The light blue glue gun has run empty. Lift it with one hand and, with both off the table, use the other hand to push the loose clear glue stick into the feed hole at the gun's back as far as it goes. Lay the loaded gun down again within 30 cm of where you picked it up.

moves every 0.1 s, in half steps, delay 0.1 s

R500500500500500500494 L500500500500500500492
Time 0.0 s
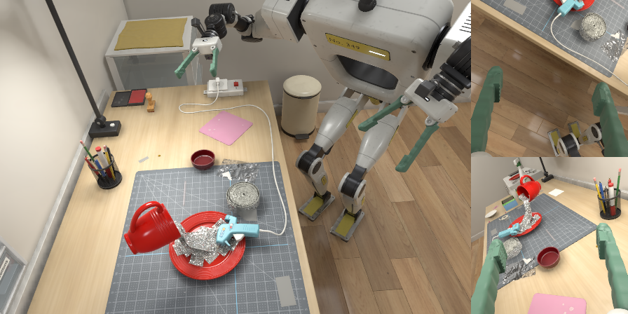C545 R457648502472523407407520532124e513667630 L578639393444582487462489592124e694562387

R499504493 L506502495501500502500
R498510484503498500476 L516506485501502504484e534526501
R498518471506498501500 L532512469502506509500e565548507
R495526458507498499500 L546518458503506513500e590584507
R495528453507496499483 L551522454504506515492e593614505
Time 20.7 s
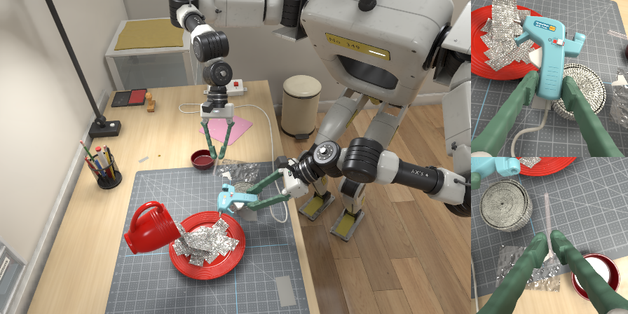C545 R479684435494584446401500510005e451607542 L501689396420560500499498600032e632658372

R531496468500502500500
R508498475
R500500487
R500502497499500498500
R500500500e501492502
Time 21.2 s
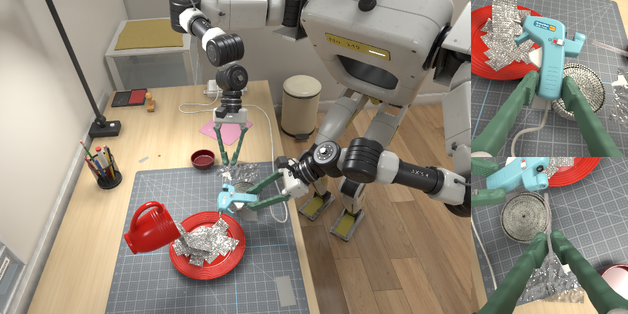C545 R486683427493584446401500513005e454606530 L501689396420560500499498600032e632658372

Re500492503
hold
hold
R499502498498494501500
R498502494498488501500
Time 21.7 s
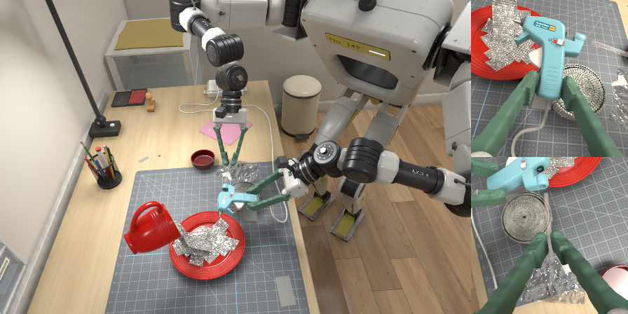C545 R486683427493584445401500513005e453605531 L501689396420560500499498600032e632658372

R498502491
R498500491
R500500490
R498500488
R499500486
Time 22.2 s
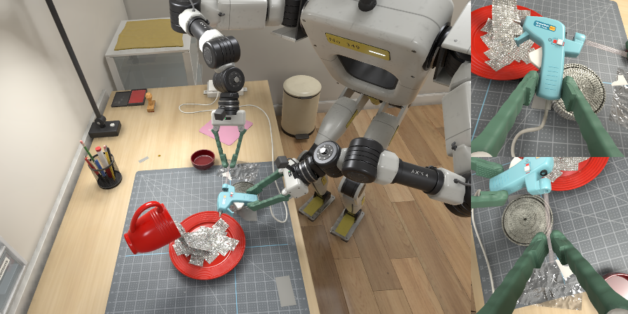C545 R486683425496583445400500507005e453606531 L501689396420560500499498600032e632658372

R499498486
R498498481
R495498478
R497500477
R497500474
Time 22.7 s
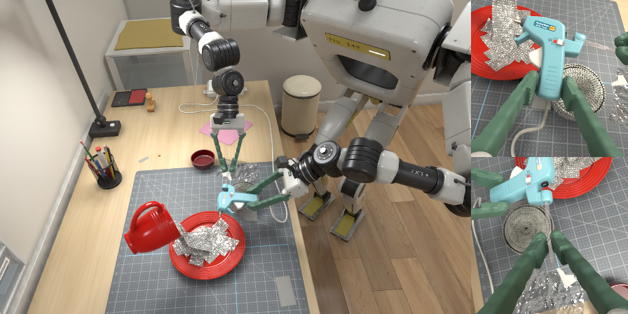C545 R485683420496583445400500507005e454607527 L501689396420560500499498600032e632658372

R497500474
R498498476
R497498474
R497498474
R497498474 L499500508
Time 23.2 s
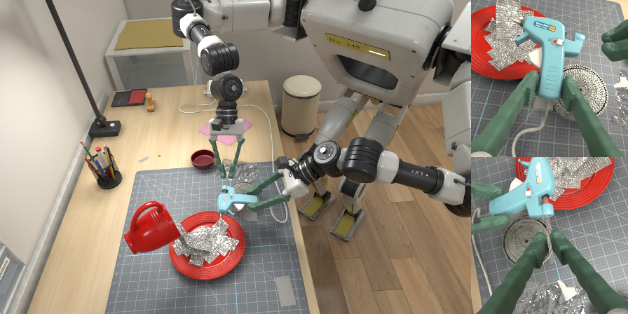C545 R484683414496584445400500508005e456607522 L501689395420560498496498600032e632658372

R498498476
R498498478
R499498480
R499498486
hold
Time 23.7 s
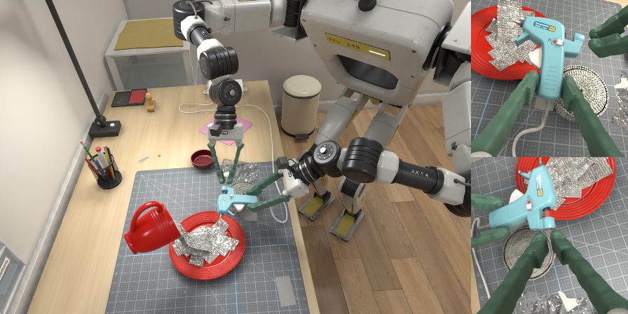C545 R483683409496584446400500507005e458607518 L501688395420560498495498600032e632658372

hold
R503498500
R505498509497500500518
R503498507
hold
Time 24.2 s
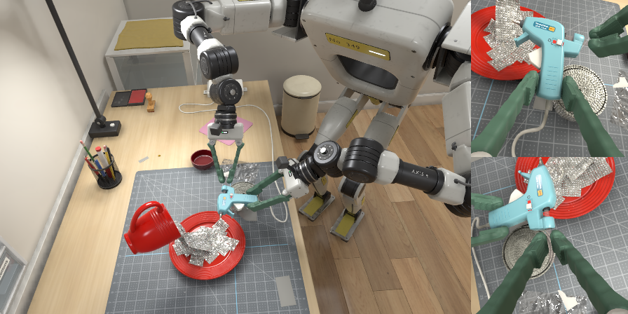C545 R484683410495583445400500508005e457607519 L501688396420560499497498600032e632658372

hold
hold
hold
R501498504
R502494519
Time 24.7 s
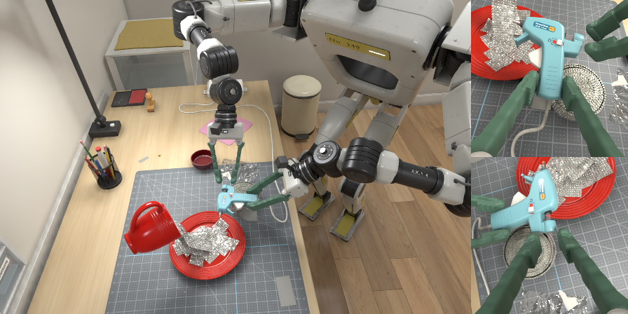C545 R484683410496583445400500507024e457607519 L501689396420560500499498600032e632658372

R502486534500500500506 L502500499
R495480555e486482547 L507500489500502497500
R489476570500500500516e483478565 L516500475499504493500
R478478574 L528502449497508487500
R471482572502500499508 L539502428496510483500
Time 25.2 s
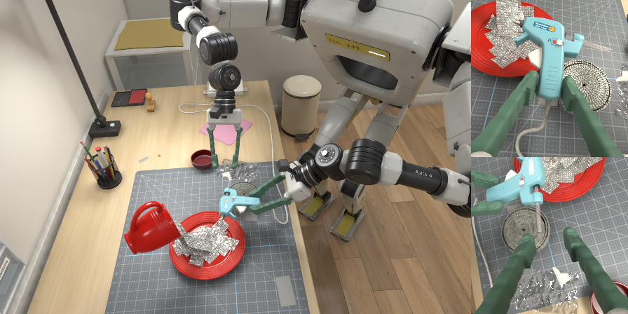C545 R482678423495583444400500508040e454604530 L503689392422563502501499600032e633656371

R468486566 L546504420497512480500
R473488555502498499503 L547506418497512480500
R480492539 L547510418497512480500
R488494523500500500500 L546518420498510481500
L541536429497508487500
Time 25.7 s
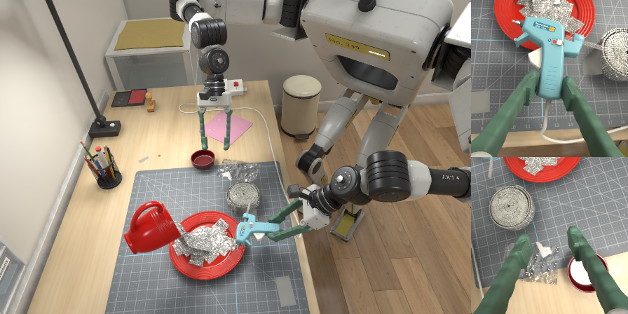C545 R475675438496583444400500507050e451604548 L516691370436576508512500599032e637645365

R498500501 L533552443497506490500
L521548468
L507534489
L502524499
L500516500
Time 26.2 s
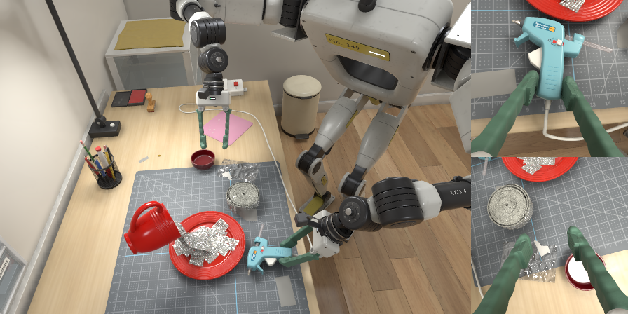C545 R475675439496583444400500507050e451604550 L522702360441580509516501599032e639644365

L498510501
L498506501
hold
hold
L502502499500500497516
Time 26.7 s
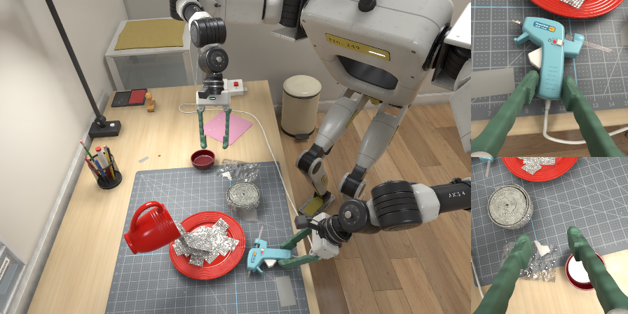C545 R475674439496583444400500507050e451604550 L522704360440580509516501599032e640646365

hold
hold
L498500501
L500498500
L503488500
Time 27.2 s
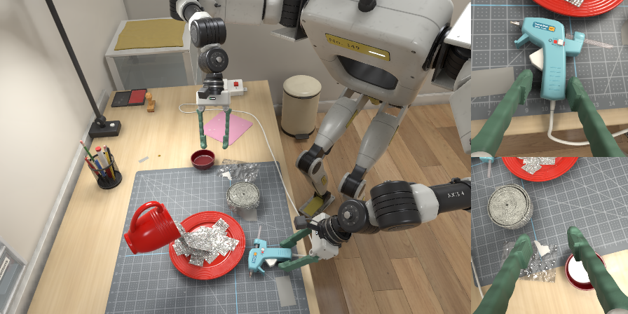C545 R475675439496583444400500507050e451604550 L522704360441581509516501599048e639645365

L509474498500500500506
L516452498
L525432496500500500514
L531424493
L535428495500500500507
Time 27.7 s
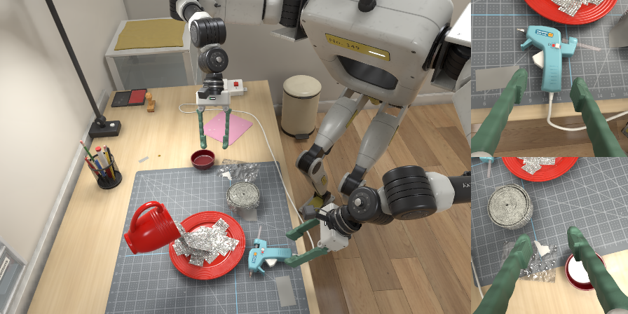C545 R475675439496583444400500507050e451604550 L527690359441580508515501599062e643639363

L533436494e527460489
L529446495e527450489
L520462497
L513478497
L504490499
